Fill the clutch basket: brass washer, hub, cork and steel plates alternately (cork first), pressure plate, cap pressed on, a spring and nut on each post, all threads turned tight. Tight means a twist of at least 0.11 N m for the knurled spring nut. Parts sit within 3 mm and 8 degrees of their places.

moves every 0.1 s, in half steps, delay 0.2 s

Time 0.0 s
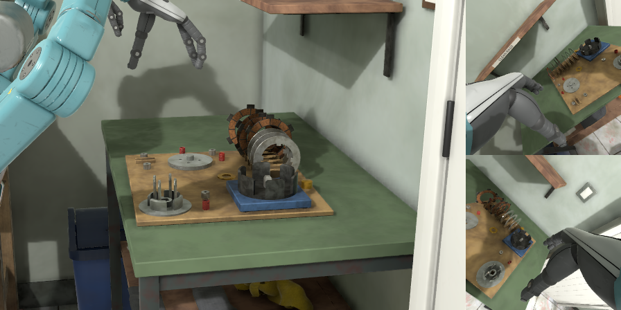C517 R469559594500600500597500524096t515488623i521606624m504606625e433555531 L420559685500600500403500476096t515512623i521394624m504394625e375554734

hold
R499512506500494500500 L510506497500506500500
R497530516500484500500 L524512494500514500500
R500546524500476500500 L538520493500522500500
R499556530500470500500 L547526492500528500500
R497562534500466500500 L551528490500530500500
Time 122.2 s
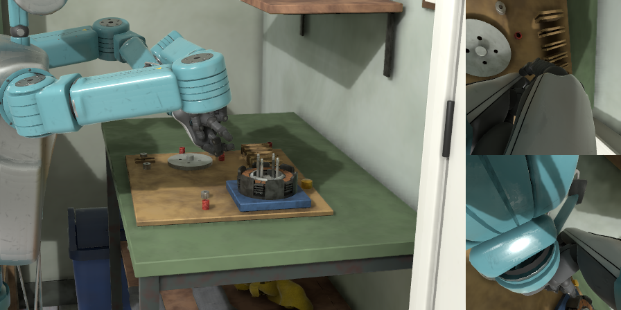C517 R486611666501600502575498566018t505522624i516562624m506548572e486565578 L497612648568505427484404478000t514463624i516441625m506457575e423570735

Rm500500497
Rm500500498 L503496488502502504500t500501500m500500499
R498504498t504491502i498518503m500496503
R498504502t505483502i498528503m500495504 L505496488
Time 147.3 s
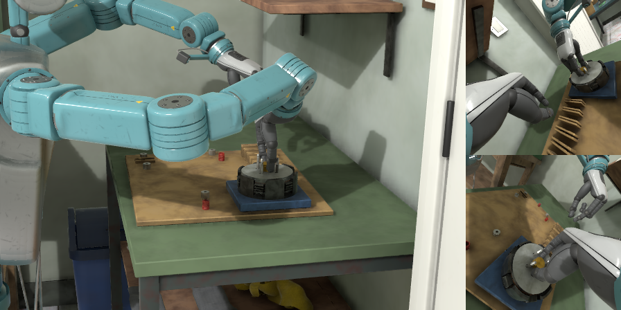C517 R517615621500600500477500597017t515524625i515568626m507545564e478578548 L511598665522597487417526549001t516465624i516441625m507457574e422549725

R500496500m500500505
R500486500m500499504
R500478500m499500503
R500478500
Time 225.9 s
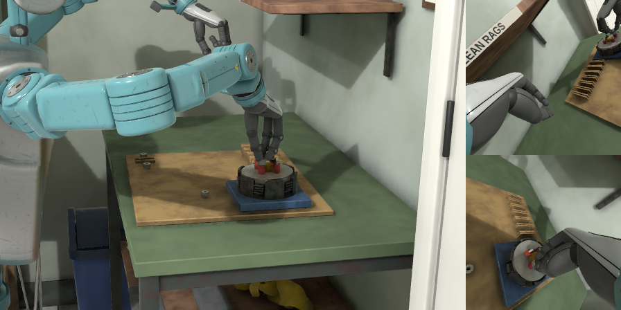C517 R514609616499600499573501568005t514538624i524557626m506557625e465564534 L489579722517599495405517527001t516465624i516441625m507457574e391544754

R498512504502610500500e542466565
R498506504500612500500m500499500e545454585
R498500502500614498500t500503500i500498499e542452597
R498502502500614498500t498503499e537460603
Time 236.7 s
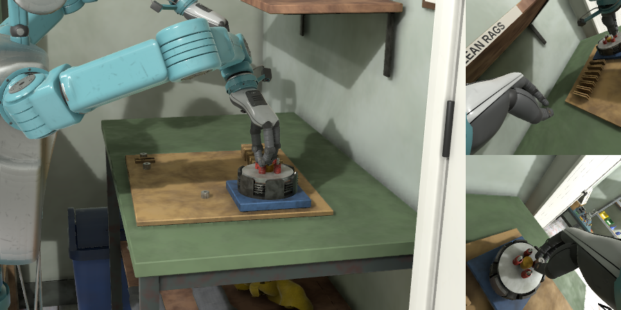C517 R515611617500600500547500412007t515536624i524557625m507559625e480550571 L489579722517599495405517527001t516465624i516441625m507457574e391544754

hold
Ri497491497
Rt502509497i499496499m500495498
Rt500499500i501500500m500500501
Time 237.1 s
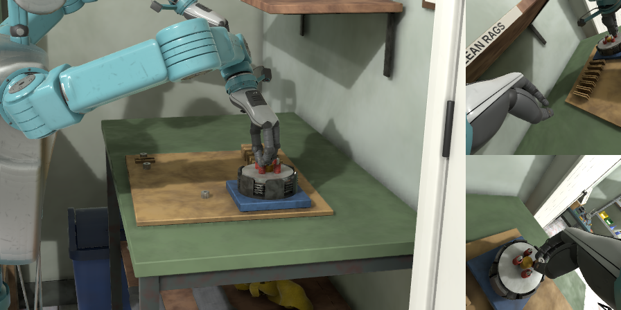C517 R514611617500600500547500412007t515536624i524557625m507559625e481550571 L489579722517599495405517527001t516465624i516441625m507457574e391544754

Ri501500500m500501500
Rt500499500i500501500m500502500
Rt500499499i499502499m500502499
Rt500498500m500502500
Ri500502500m500502500
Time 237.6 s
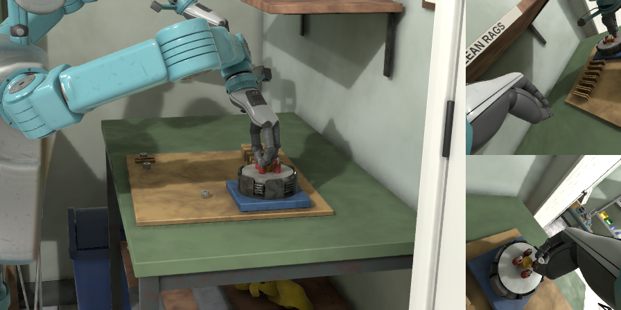C517 R514611617500600500547500412011t515534624i525559625m507561625e480550571 L489579722517599495405517527001t516465624i516441625m507457574e391544754

Rt500499500
hold
Rt500499500m500499500
R500492500i499501500
R498480498
R496478498500474500500
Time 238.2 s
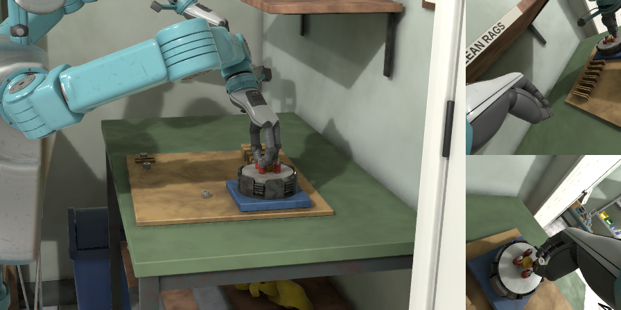C517 R515611617500600500547500412015t515532624i525562625m507563625e481550571 L489579722517599495405517527001t516465624i516441625m507457574e391544754

R498490498500432500500e483496445
R500498498502406500500e477508418
R500500498502398500500
R500500498500398500500e468530406
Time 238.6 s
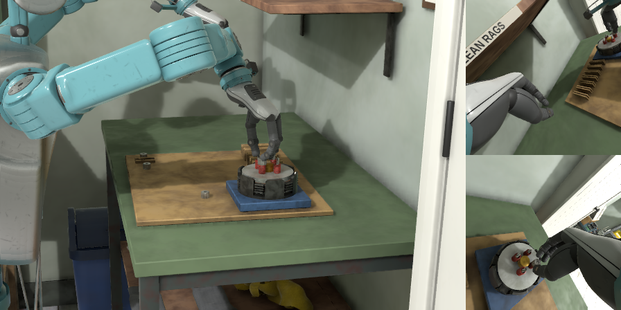C517 R514608617500600500567500425016t515532624i524562625m507562625e478549566 L489579722517599495405517527001t516465624i516441625m507457574e391544754

R498500498500398500500
R500504500500424500500
R502512500500464500500
R500518500
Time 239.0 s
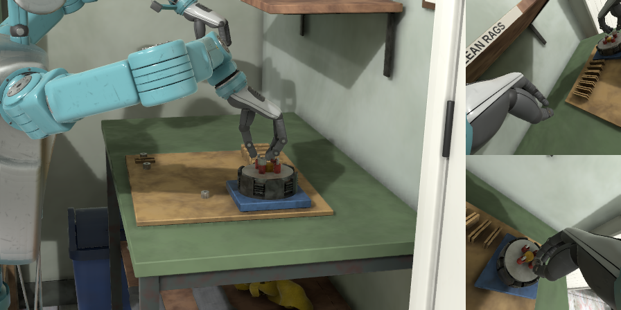C517 R514608616500600501600500499016t515532624i524563625m507562625e472555546 L489579722517599495405517527001t516465624i516441625m507457574e391544754

R500516500
hold
R500504500
hold
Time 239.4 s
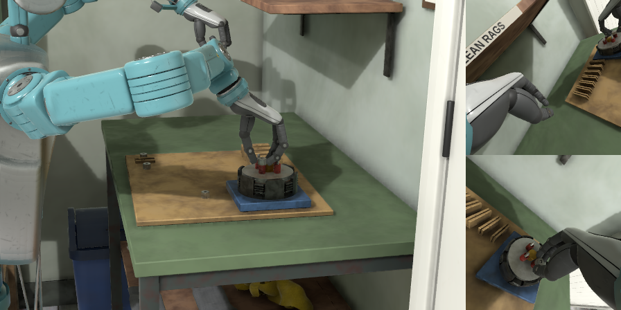C517 R514611616500600500600500508016t515532624i524563625m507562625e471559543 L489579722517599495405517527001t516465624i516441625m507457574e391544754

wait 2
Rt500504500i500496500m500495500
hold
Ri500495500m499500500
Rt500499500i500495500m500501499
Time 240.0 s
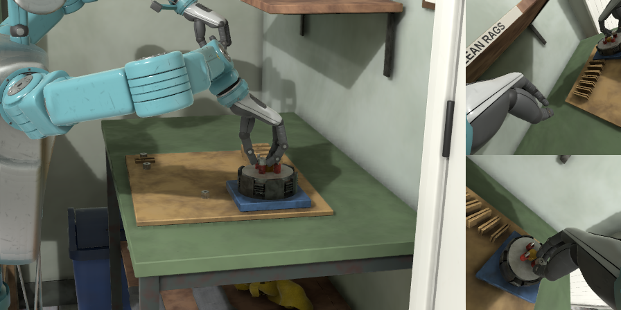C517 R514611616499600500600500508015t515532624i524562625m507562625e471559543 L489579722517599495405517527001t516465624i516441625m507457574e391544754

Rt500505498i499498499m500496498
Rt501513496i499495498m500491497
Rm499492498
Rt501513496i499494498
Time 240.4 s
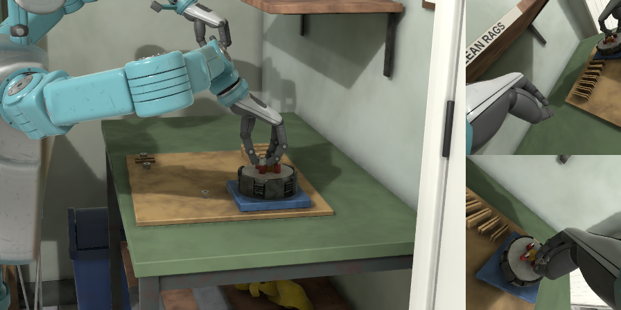C517 R514611616500600500600500508011t515534624i524559626m507560625e471559543 L489579722517599495405517527001t516465624i516441625m507457574e391544754

Rt501514496m499492497
Ri498493497
R500500500500516500500
R500500500500542500500t501513495e515476535
R500500502500558500500
R500500502500560500500
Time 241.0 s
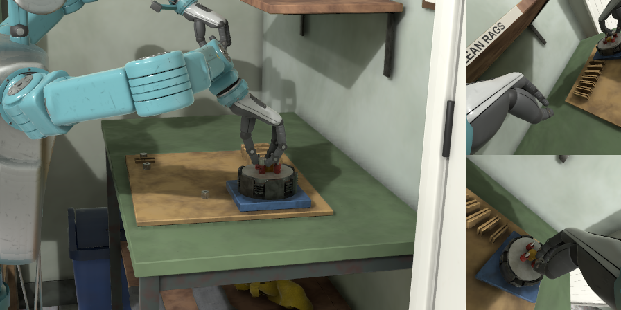C517 R514611616500600501600500503009t515536624i524558625m506560625e471558544 L489579722517599495405517527001t516465624i516441625m507457574e391544754

R500500502500560500500
R500498502500562500500e519478559
R500498502500562500500
R502498502500562500500t503516494i499492497m500490495
